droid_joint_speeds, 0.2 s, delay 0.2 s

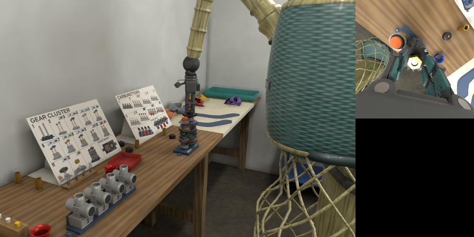R joints 145 25 -26 128 164 11 157, 479 -503 226, 0 0 -100, 7 -100 0, 45. Torso joints 831. Base. Camera 421 992 601, 8 -96 -28, -100 -9 2

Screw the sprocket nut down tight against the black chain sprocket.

[0.07, 0.14, 0.08, 0.01, -1.00, 0.09, -1.11, 0.59, 0.000, 0.000, 0.000, 0.00]
